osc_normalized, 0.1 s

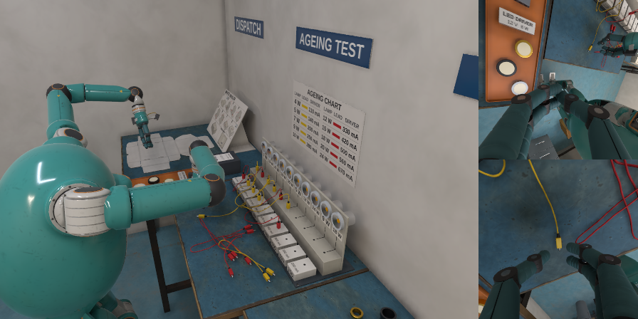R 452 62 75, -3 3 -100, -59 -81 0, 24, tips 0 -21 145, 12 20 147, -12 20 147. L 360 395 230, -2 -51 -86, -3 -86 51, 0, tips 0 5 144, 12 -3 146, -12 -3 146. Base. Camera 36 -984 824, 44 78 -45, 86 -51 -3

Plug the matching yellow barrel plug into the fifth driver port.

[-0.002, 0.003, -0.001, 0.000, 0.000, 0.000, 0.61, 0.000, 0.000, 0.000, 0.000, 0.000, 0.000, 0.000, 0.000, 0.000, 0.000, 0.000, 0.000, 0.000, 0.000, 0.000, 0.99, 0.000, 0.000, 0.000, 0.000, 0.000, 0.000, 0.000, 0.000, 0.000, 0.000, 0.000, 0.000]
